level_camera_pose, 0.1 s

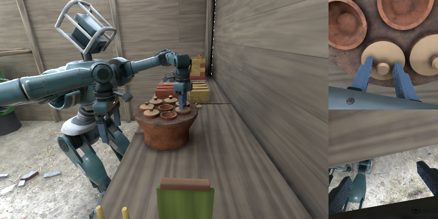R -203 301 555, 0 100 0, -10 0 -99, 110. L 77 313 803, 1 100 -1, 42 1 91, 35. Base. Camera 527, -2 38 92, 100 5 0
R449575389500600500490500401110 L519578451501600499542501591035 B500500500

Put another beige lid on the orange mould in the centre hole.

hold
